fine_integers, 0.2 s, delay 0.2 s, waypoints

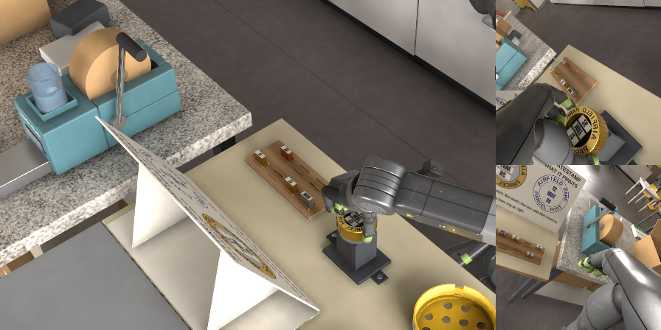R 329 -288 335, 0 0 -100, 100 0 0, 96, tips 15 -12 123, 21 106 124, 4 106 125, -13 107 122, -28 104 102. L 508 100 106, 0 0 -100, 0 100 0, 43, tips 15 -8 124, 15 -86 125, 7 -45 63, -10 -43 56, -22 -42 51. Base. Camera 931 939 1207, -19 -68 -71, -93 36 -9
32887,-28765,33489,-22226,-22182,-15,9600,1495,-1197,12309,2111,10566,12424,395,10619,12530,-1255,10669,12162,-2816,10436,10223,50815,9972,10576,31,31367,9,4307,1522,-767,12427,1460,-8614,12542,667,-4534,6264,-1002,-4267,5603,-2192,-4207,5102,0,0,0

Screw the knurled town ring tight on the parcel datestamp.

32895,-28858,33449,-22226,-22184,-16,9600,1493,-1192,12310,2113,10562,12425,394,10616,12531,-1256,10666,12164,-2816,10434,10224,50783,9890,10579,8202,30288,-2,2761,1628,-2707,12249,1633,-6644,12338,669,-4496,6285,-1014,-4288,5589,-2138,-4166,5129,-45,9,0
